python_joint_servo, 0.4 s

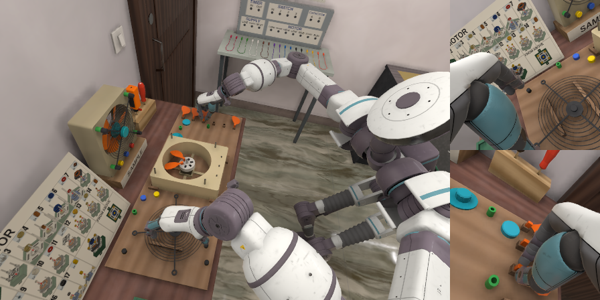R joints 112 83 -74 116 54 -72 63, 709 -507 868, 5 -2 -100, 90 -42 5, 0, tips 22 45 153, 25 69 156, 9 53 85. L joints 133 45 -79 94 77 -72 30, 863 164 1017, 0 0 -100, -94 34 0, 119, tips 22 14 152, 30 -130 154, 6 -130 154. Torso joints 271. Base. Camera 860 443 1697, -20 -64 -74, -98 17 11
right.servo_j([1.961, 1.445, -1.292, 2.026, 0.945, -1.260, 1.100])
right.gripper.move(0.000)
right.move_thumb(0.022, 0.045, 0.153)
right.move_index(0.025, 0.069, 0.156)
right.move_middle(0.009, 0.053, 0.085)
left.servo_j([2.319, 0.792, -1.387, 1.644, 1.346, -1.260, 0.529])
left.gripper.move(0.119)
left.move_thumb(0.022, 0.014, 0.152)
left.move_index(0.030, -0.130, 0.154)
left.move_middle(0.006, -0.130, 0.154)
torso.move(0.271)
base.move(0.000, 0.000, 0.000)

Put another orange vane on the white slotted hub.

right.servo_j([1.972, 1.441, -1.277, 2.025, 0.961, -1.281, 1.088])
right.move_thumb(0.022, 0.054, 0.151)
right.move_index(0.027, 0.058, 0.152)
right.move_middle(0.009, 0.055, 0.080)
